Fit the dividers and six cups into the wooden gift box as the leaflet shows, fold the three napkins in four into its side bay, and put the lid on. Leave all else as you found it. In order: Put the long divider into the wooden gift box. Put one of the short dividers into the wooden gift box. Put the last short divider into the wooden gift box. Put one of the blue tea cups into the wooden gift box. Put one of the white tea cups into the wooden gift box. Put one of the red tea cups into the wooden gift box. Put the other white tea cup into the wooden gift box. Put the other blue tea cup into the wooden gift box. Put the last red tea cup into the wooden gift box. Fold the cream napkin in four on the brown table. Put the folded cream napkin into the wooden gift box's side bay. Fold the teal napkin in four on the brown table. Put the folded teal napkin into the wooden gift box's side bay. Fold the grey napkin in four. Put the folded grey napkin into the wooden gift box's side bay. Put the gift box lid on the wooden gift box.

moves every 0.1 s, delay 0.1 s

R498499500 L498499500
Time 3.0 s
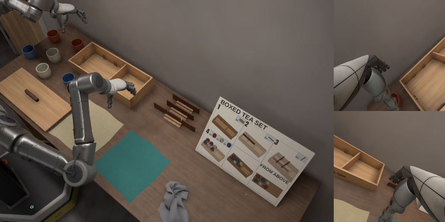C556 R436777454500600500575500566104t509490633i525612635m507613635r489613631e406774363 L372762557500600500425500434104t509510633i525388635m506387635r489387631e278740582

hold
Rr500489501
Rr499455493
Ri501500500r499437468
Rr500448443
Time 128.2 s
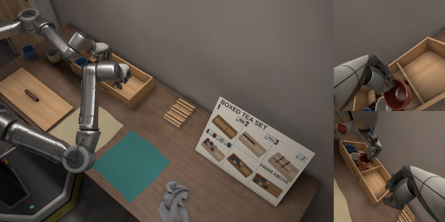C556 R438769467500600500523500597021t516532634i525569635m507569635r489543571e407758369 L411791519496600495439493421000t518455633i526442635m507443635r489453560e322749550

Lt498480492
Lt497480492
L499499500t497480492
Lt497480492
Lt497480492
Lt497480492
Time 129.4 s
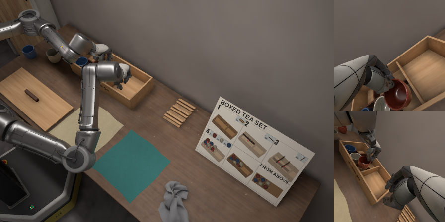C556 R439769467500600500523500597021t516532634i525569635m507569635r489543571e407758369 L411793519496600495439493421000t518455634i526442635m507442635r489453560e322750550

L496508499t497481492
L497509500t497481492
L498511500t497481492
L498511500t497481492
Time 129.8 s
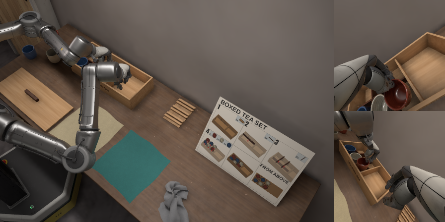C556 R438769467500600500523500597021t516532634i525569635m507569635r489543571e407758369 L410798518496600495439493421000t518455634i526442635m507442635r489453560e321753550

L498511500t496481492
L499511500t496481492e501503498
L499510500t496481492
L498509500t496481492
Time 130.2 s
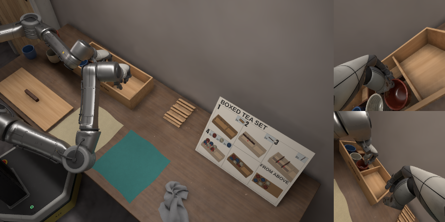C556 R438769467500600500523500597021t516532634i525569635m507569635r489543571e407758369 L410803518496600495439493421000t518455634i526442635m507442635r489453560e321755550

L498508500t496481492
L498506500t496480492
L499503500t496480492
Lt496481492
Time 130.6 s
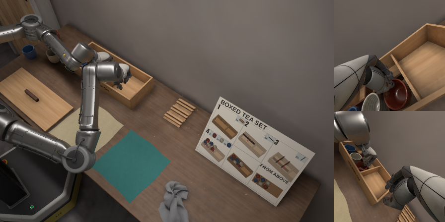C556 R438769467500600500523500597021t516532634i525569635m507569635r489543571e407758369 L410806518496600495439493421000t518455634i526442635m507442635r489453560e320757550

Lt496481492
Lt496481492
Lt496481492
L498499500t497489496i499505498m499504498
Lt500499500i500501500m500501500
Lt500501500i500499500m500499500
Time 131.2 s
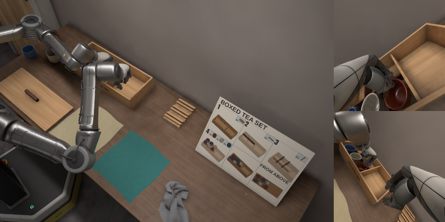C556 R438769467500600500523500597021t516532634i525569635m507569635r489543571e407758369 L410806518496600495439493421000t517456634i526441636m507442635r489453560e320757550

hold
Lt500500499i500499499m500499499
Lt500501500i500499500m500499500
Lt499504500i500496500m500495500
Lt498509500i500492500m500492500r500502505
Lt498509500m500492500
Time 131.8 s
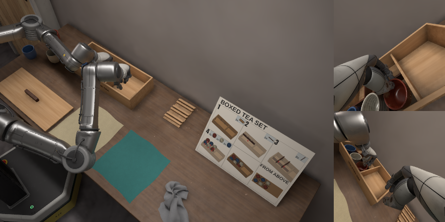C556 R438769467500600500523500597021t516532634i525569635m507569635r489543571e407758369 L410806518496600495439493421006t517460634i526437635m507438635r489453560e320757550

Lr500501506
Lr500501506
Lr500501505
hold
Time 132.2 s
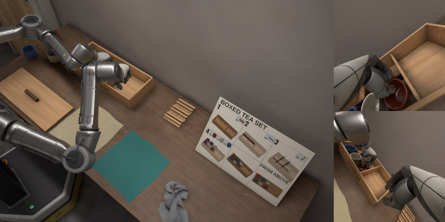C556 R438769467500600500523500597021t516532634i525569635m507569635r489543571e407758369 L410806518496600495439493421020t516467634i526431635m507431635r489456570e320757550

hold
L499494500r500500501
L499487500
L498479500
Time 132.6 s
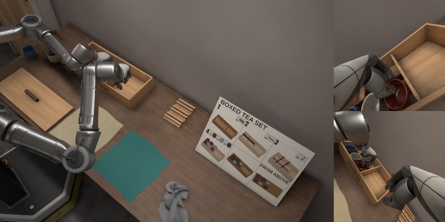C556 R439769467500600500523500597021t516532634i525569635m507569635r489543571e407758369 L410805518496600495439493421020t516467634i526431635m507431635r489456571e321755550

L498474500
L497471501
L494471502
L487478505501503500500e494489510
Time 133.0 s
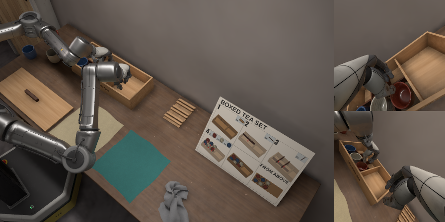C556 R438769467500600500523500597021t516532634i525569635m507569635r489543571e407758369 L409794519496600495439493421020t516467634i526431635m507431635r489456571e321750551

L481486507501506499500e488493517
L474493511501507498500e480500524
L470498513501508498500e475504527
L468500513501509498500e473504527
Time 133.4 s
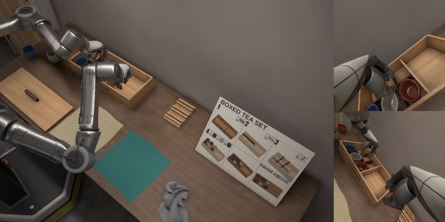C556 R438769467500600500523500597021t516532634i525569635m507569635r489543571e407758369 L401789522498600497432496427020t516467634i526431635m507431635r489456571e312749562

L468501513501509498500
L468501513501508498500
L468500513501508498500
L468500513500509498500
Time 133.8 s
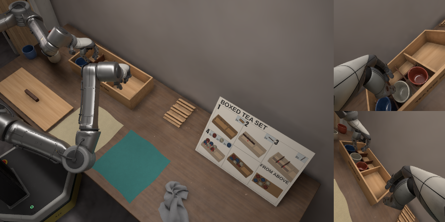C556 R438769467500600500523500597021t516532634i525569635m507569635r489543571e407759369 L386789529502600499422501437020t516467634i526431635m507431635r489456571e299751573

L469500513501509498500
L468501513501509499500e466499519
L468501513501508499500
L468500513501508498500
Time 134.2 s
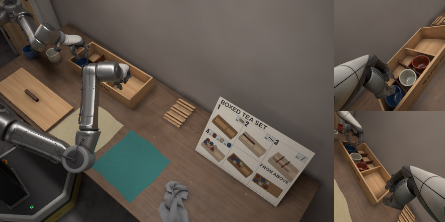C556 R438769467500600500523500597021t516532634i525569635m507569635r489543571e407759369 L375790534505600500415504447020t516467634i526431635m507431635r489456571e283752582

L469500513501509498500
L469500513501509498500
L468500513501508498500
L468500513500508498500
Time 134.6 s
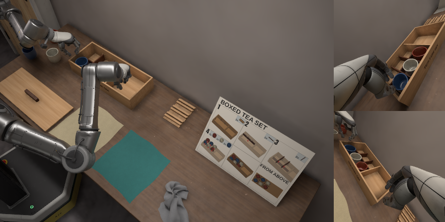C556 R438769467500600500523500597021t516532634i525569635m507569635r489543571e407759369 L361790540509600502409509459020t516467634i526431635m507431635r489456571e264752588

L469500513500509498500
L469501513501509498500e452493506
L470500513501508498500
L477500509501506498500
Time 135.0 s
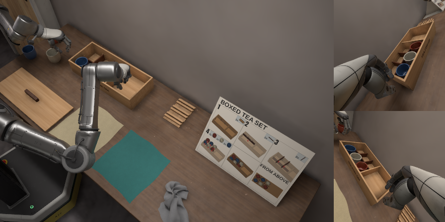C556 R438769467500600500523500597021t516532634i525569635m507569635r489543571e407759369 L348790545513599502405513471020t516467634i526431635m507431635r489456571e244750591

L486500505500503499500
L494500501501503499500e492468502
L495500500501503499500e495430501
L489499505500502500500e491421496
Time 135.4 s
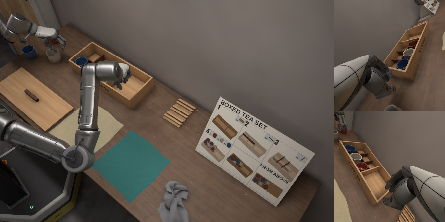C556 R438769467500600500523500597021t516532634i525569635m507569635r489543571e407759369 L344791547515599503404515477020t516467634i526431635m507431635r489456571e238736591

L486498507499502500500e490441492
L486498507499502500500e490461492
L480499509500505499500e481466490
L473500512500507498500e468473488
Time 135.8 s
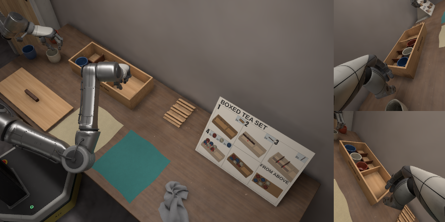C556 R438769467500600500523500597021t516532634i525569635m507569635r489543571e407758369 L338790550516599502403516481020t516467634i526431635m507431635r489456571e231715588

L468500513501508498500e460485488
L468501513501509498500e459495488
L472506511501508498500e465502490
L477512510500506499500
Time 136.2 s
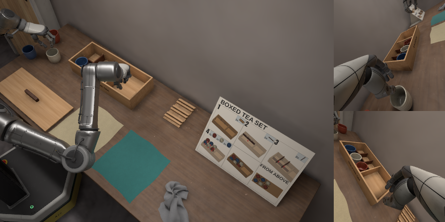C556 R438769467500600500523500597021t516532634i525569635m507569635r489543571e407759369 L325791556520598502402520493020t516467634i526431635m507431635r489456571e213712583

L485518507500503500500
L491522504
L495520501
L496514501
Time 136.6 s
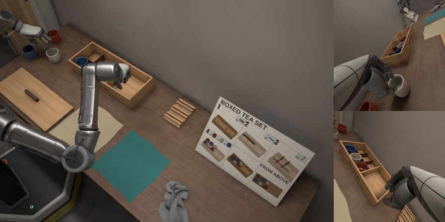C556 R438769467500600500523500597021t516532634i525569635m507569635r489543571e407759369 L320799558520598501402520497020t516467634i526431635m507431635r489456571e210718583

L498507500
hold
hold
hold
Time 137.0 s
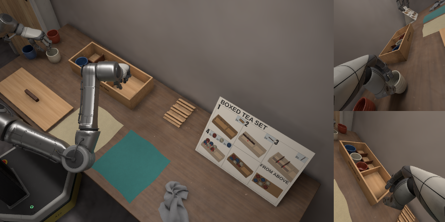C556 R438769467500600500523500597021t516532634i525569635m507569635r489543571e407759369 L319802558520598501402520497020t516467634i526431635m507431635r489456571e210719583

hold
L499501500
L499503500
L499506500
L499509499
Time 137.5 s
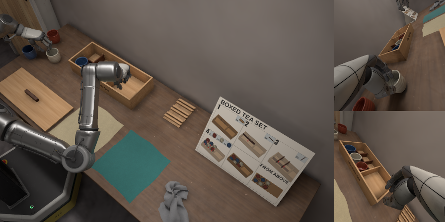C556 R438769467500600500523500597021t516532634i525569635m507569635r489543571e407759369 L319804558520598501402520497020t516467634i526431635m507431635r489456571e210720583

L499510499
L499509500
L499507500
L499504499
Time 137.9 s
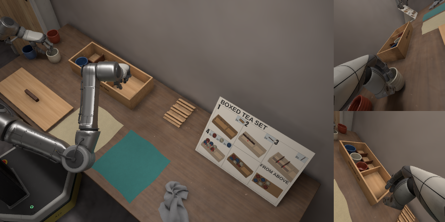C556 R438769467500600500523500597021t516532634i525569635m507569635r489543571e407759369 L319808558520598501402520497020t516467634i526431635m507431635r489456571e211723584

L499502500
hold
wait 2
L499499499t500497500i500502500m500503500
Lt501496500i500504500m500504500
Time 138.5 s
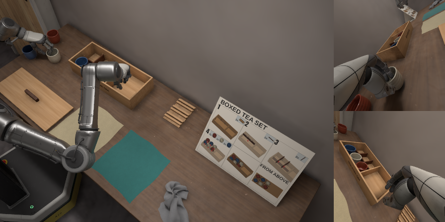C556 R438769467500600500523500597021t516532634i525569635m507569635r489543571e407759369 L319808558520598501402520497017t516466634i526432635m507433635r489456571e211724585

Lt501496500m500504500
Lt501496500i500504500m500504500
Lt501496500i500504500m500504500
Li500504500m500504500
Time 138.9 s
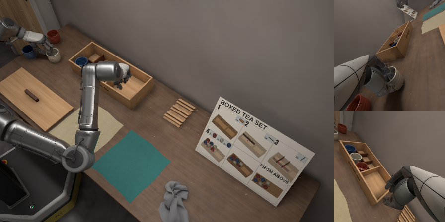C556 R438769467500600500523500597021t516532634i525569635m507569635r489543571e407759369 L319808558520598501402520497007t517461634i526438635m507438635r489456571e211724585

Lt501497500i500504500m500505500
Lt501497500i500505500m500505500
Lt500501500i500503500m500499500
Lt501493498i499503499m499502499r500500499
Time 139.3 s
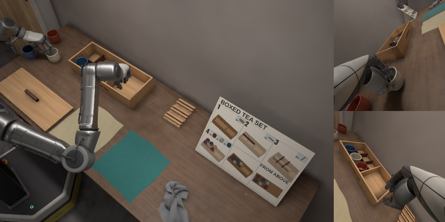C556 R438769467500600500523500597021t516532634i525569635m507569635r489543571e407759369 L319808558520598501402520497004t517461634i526441636m507440635r489456571e211724585

Lt502484494i498505497m499506496r500500497
Lt502479492i497508496m499510495
Lt502481492r500500497
Lt501482493i498510497r500500497
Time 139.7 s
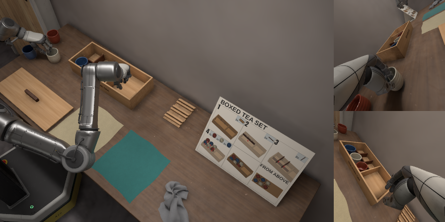C556 R438769467500600500523500597021t516532634i525569635m507569635r489543571e407759369 L319809558520598501402520497001t517457633i525440635m506441635r489456568e211724585

Lt501482493i499510496r500500497
Lt501482493r500500497
Lt501482493r500499497
L500496500t501482493r500499497
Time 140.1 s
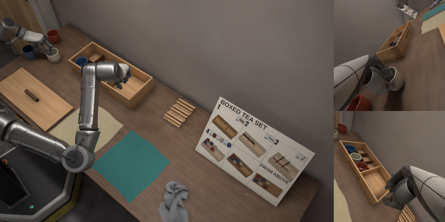C556 R438769467500600500523500597021t516532634i525569635m507569635r489543571e407759369 L319809558520598501402520497000t517458633i526441635m506441635r489456564e211724585

L500492499t501482493r500499497
L500485499t501482493
L501479500t501482493r500499498
L505475500t501482493
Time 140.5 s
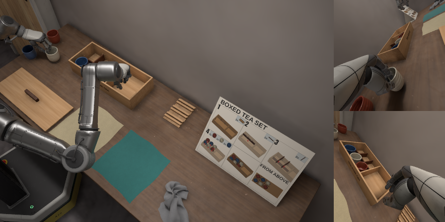C556 R438769467500600500523500597021t516532634i525569635m507569635r489543571e407759369 L320803559520598501402520497001t517458633i526441635m506441635r489455561e210720583

L510474501t500482493r500499499e508481498
L514473502t500482493e511480499
L515473502t500482493e511481499
L514474502t500482493e512482498
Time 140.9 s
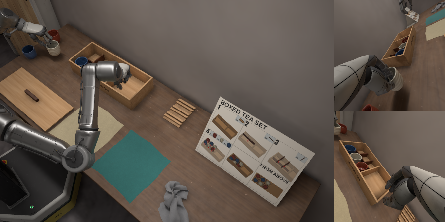C556 R438769467500600500523500597021t516532634i525569635m507569635r489543571e407759369 L325792559520598501402520497001t517458633i526441635m506441635r489454560e213712582

L514474502t500482493e511481498
L515475501t500482493e513482498
L516478500t500482493e516484499
L518482498t500482493m500510495e519487501
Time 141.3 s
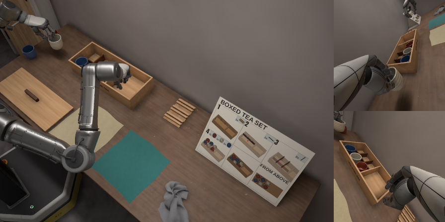C556 R438769467500600500523500597021t516532634i525569635m507569635r489543571e407759369 L332782560520598501402520497001t517458633i526441635m506441635r489454560e219704581

L521486495501499499500t500482493e522490503
L523491492t500482493e527494504
L524495490500499499500t500482493m498509496e531496504
L525497489t500482493i498509497e532498504
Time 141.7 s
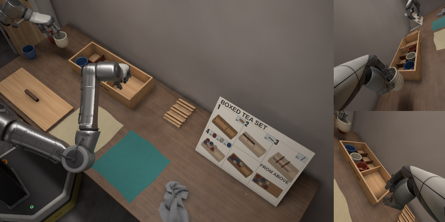C556 R438769467500600500523500597021t516532634i525569635m507569635r489543571e407758369 L344778557520598501402520496000t517458633i526441635m507441635r489454560e230700582

L526498489500499499500t500482493e533500504
L526499488t500482493e534501503
L526498488501499499500t499482493m500510495e534500501
L526499488t499482493e534502500
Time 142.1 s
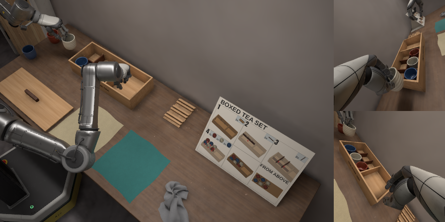C556 R438769467500600500523500597021t516532634i525569635m507569635r489543571e407758369 L355778552520598502402520495001t517458633i526441635m507441635r489454560e244699583

L526499488500499500500t499482493e532502500
L525499489t499482493e532502498
L525499489500499499500t499482493e531501497
L526498489t499482493
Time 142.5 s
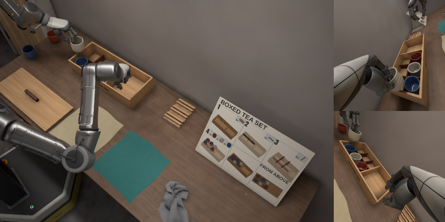C556 R438769467500600500523500597021t516532634i525569635m507569635r489543571e407758369 L368778547520598502402520493000t517458633i526441635m508441635r489454560e258699582

L526498488500499499500t499482493
L525499488500498499500t499483493
L525499488t499483493
L526499489t499483493
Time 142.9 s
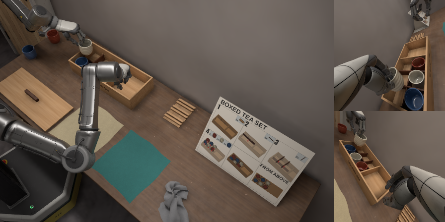C556 R439769467500600500523500597021t516532634i525569635m507569635r489543571e407758369 L380778541520598502402520492000t517458633i526441635m508441635r489454560e271700579

L526499489500499499500t499482493
L525498489t499483493e529499487
L525498488501499499500t499483493e529498486
L525498488501499499500t499483493
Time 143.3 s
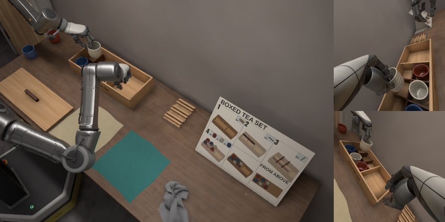C556 R439769467500600500523500597021t516532634i525569635m507569635r489543571e407758369 L390778537520598503403520491000t517458633i526441635m508441635r489454560e283699574

L525498488t499483493
L526499489500499499500t499483493
L526499489t499483493
L524500489500499499500t499483493
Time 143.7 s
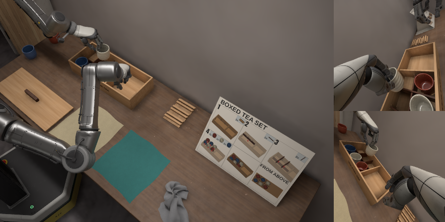C556 R439769467500600500523500597021t516532634i525569635m507569635r489543571e407758369 L404779531520598503403520489000t517458633i526441635m508441635r489454560e294700568

L522501490500499499500t499483493e523504484
L517506492t499483494e520507487
L511513494500499499500t499483494e516515494
L505519497t499483494e512521500
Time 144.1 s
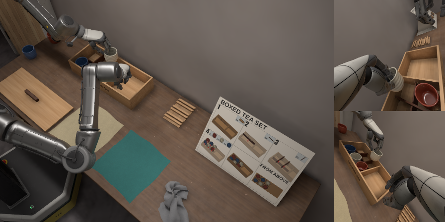C556 R439769467500600500523500597021t516532634i525569635m507569635r489543571e407758369 L411783528520598503403520488001t517458634i526441635m508441635r489454560e302703563

L501523500t499482493e509523503
L499521500t499482493e506521504
L498515500t499483493e505518503
L498508500t499483493e503512502
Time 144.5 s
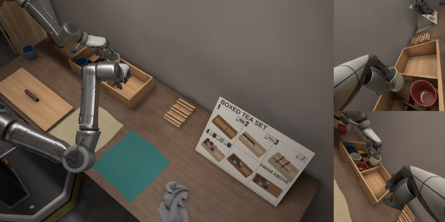C556 R439769467500600500523500597021t516532634i525569635m507569635r489543571e407758369 L412791528520598503403521488000t517458634i526441635m508441635r489454560e305711564

Lt499483493e502507501
Lt499483493
L498499500t499483493
Lt499483494
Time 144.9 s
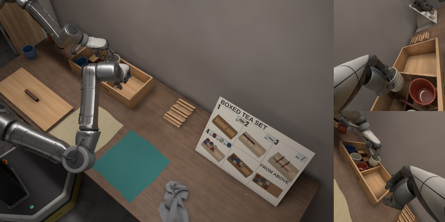C556 R438769467500600500523500597021t516532634i525569635m507569635r489543571e407758369 L411792528521598503403521488000t517458633i526441635m508441635r489454560e305712565

Lt499483494
Lt498483494
Lt499483493
Lt498483493
Lt498483493
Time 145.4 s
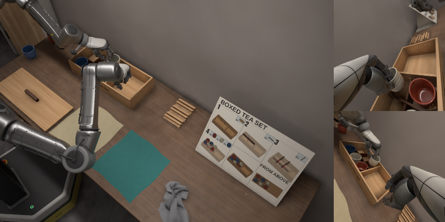C556 R438769467500600500523500597021t516532634i525569635m507569635r489543571e407758369 L411792528521598503403521488000t517458634i526441635m508441635r489454560e305712565

L499499500t498483493
L499501500t498483493
L499504500t498483494
L500506500t498483494
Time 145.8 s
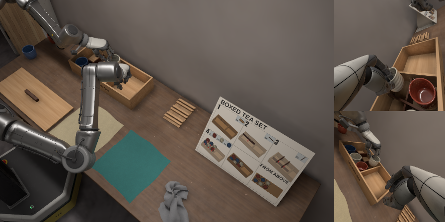C556 R438769467500600500523500597021t516532634i525569635m507569635r489543571e407758369 L412793528521598503403521488000t517458633i526441635m508441635r489454560e305714565

L500508500t498483494
L499510500t498483493
L498511501500500500500t498483493
L498510501t498483493
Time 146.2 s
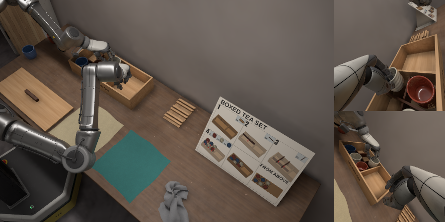C556 R439769467500600500523500597021t516532634i525569635m507569635r489543571e407758369 L412798528520598503403521488000t517458633i526441635m508441635r489454560e306718565

L498510500t498483493
L499510500t498483493
L499511500t498483494
L498510500t498483494
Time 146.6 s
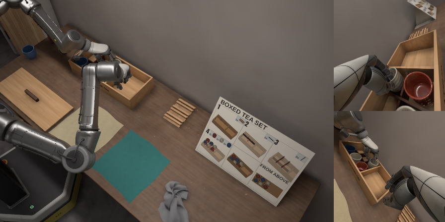C556 R438769467500600500523500597021t516532634i525569635m507569635r489543571e407758369 L412803528520598503403520488000t517458633i526441635m508441635r489454560e307723566

L498508500t498483494
L498505500t498483493
L498503500t498483493
L499500500t498483493i498508496e503499497
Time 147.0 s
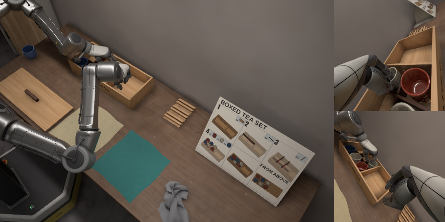C556 R438769467500600500523500597021t516532634i525569635m507569635r489543571e407758369 L412806528520598503403521488000t517458634i526441635m508441635r489454560e307726567

Lt498483493e503498497
Lt498483494
Lt498483494m498510495
L498499500t499491497i499505498m499505497
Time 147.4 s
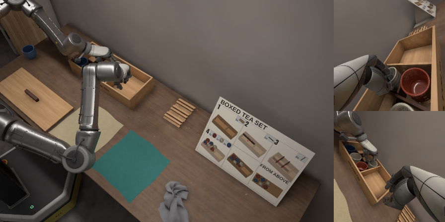C556 R439769467500600500523500597021t516532634i525569635m507569635r489543571e407758369 L412806528520598503403521488001t517458634i526441635m507441635r489454560e307725566

Lt500499500i500501500m500501500
Lt500500499i500499500m501500500
Lt500500499m501499500
Lt500500499i500499500
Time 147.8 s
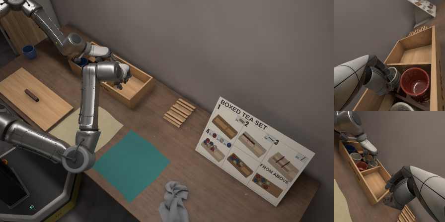C556 R438769467500600500523500597021t516532634i525569635m507569635r489543571e407758369 L412806528520598503403521488004t517460633i526440635m508440635r489454560e307725566

Lt500501500i500499500m500499500
Lt499504500i500495500m500496500
Lt499508501i500492500m499491500r500502505
Lt499508501
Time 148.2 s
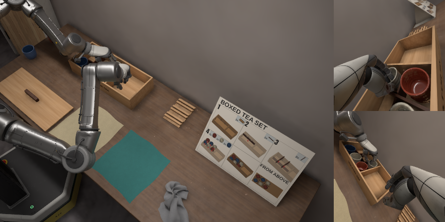C556 R438769467500600500523500597021t516532634i525569635m507569635r489543571e407758369 L412806528520598503403521488013t516464634i526435635m508435635r489454561e307725566

Lt499504501r500501507
Lt500501500r500501506
Lr500501505
Lr500501503
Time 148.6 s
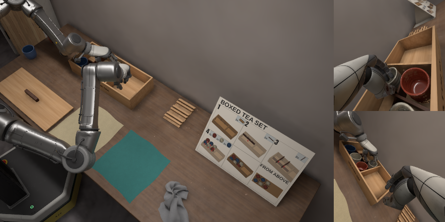C556 R438769467500600500523500597021t516532634i525569635m507569635r489543571e407758369 L412806528520598503403521488021t515468634i526431635m507431635r489456570e307725566

hold
Lr500500501
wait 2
L499495500
L499489500
L498483500
